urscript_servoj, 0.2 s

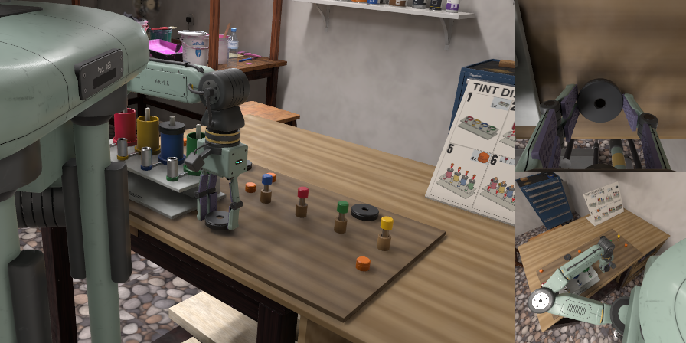R joints -15 107 68 134 -117 -93 -88, 394 -263 39, 0 0 -100, -57 -82 0, 57. Torso joints 597. Base. Camera -534 -393 498, 93 6 -36, 9 -99 6
servoj([-0.2609, 1.8696, 1.1878, 2.3354, -2.0483, -1.6212, -1.5382])
rq_move(135)
set_torso([0.597])
set_base([0.000, 0.000, 0.0000])

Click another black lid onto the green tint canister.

servoj([-0.2698, 1.8957, 1.1104, 2.2810, -2.1166, -1.6801, -1.5117])
rq_move(156)
set_base([0.000, 0.000, -0.0002])
